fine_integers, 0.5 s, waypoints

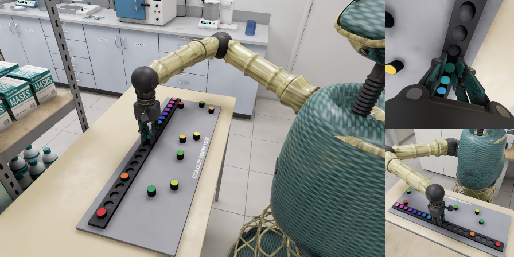R 671 4 904, 0 0 -100, 100 6 0, 22. Camera 315 646 1486, 22 -77 -60, -95 -31 4
67052,350,90357,21501,22887,17,2237

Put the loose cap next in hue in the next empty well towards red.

67052,376,90557,21490,22827,3,3553
